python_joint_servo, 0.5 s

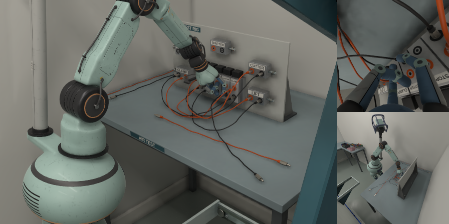R joints -3 26 103 -40 20 33, 587 -23 77, 45 -19 -87, 89 12 43, 26, tips 0 28 101, 15 9 146, -15 8 147. Torso joints 249. Base. Camera -644 -1115 778, 59 68 -43, 74 -67 -4
arm.servo_j([-0.050, 0.453, 1.794, -0.690, 0.346, 0.575])
arm.gripper.move(0.026)
arm.move_thumb(0.000, 0.028, 0.101)
arm.move_index(0.015, 0.009, 0.146)
arm.move_middle(-0.015, 0.008, 0.147)
torso.move(0.249)
base.move(0.000, 0.000, 0.000)

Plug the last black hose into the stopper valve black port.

arm.servo_j([-0.080, 0.255, 1.908, -0.469, 0.404, 0.281])
arm.gripper.move(0.025)
arm.move_thumb(0.000, 0.029, 0.102)
arm.move_middle(-0.015, 0.009, 0.146)
